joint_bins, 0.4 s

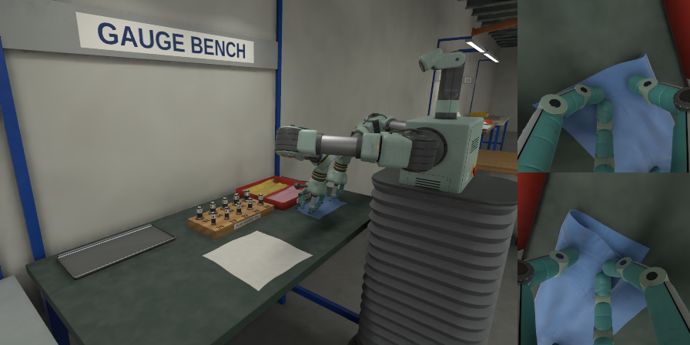R joints 94 26 -113 116 -135 83 72, 462 -91 876, 22 0 -98, -98 0 -22, 21, tips 0 -38 147, 8 3 146, -8 4 146. L joints 94 28 -114 118 -135 83 73, 457 100 876, 22 -1 -98, 98 0 22, 21, tips 0 38 147, 8 -3 146, -8 -3 146. Torso joints 375. Base. Camera -192 1156 1372, 64 -72 -26, -75 -67 0

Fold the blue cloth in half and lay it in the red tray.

128 128 128 131 126 129 130 40 128 128 128 128 128 128 128 128 128 127 129 128 130 129 128 128 40 128 128 128 128 128 128 128 128 128 128 128 128 128
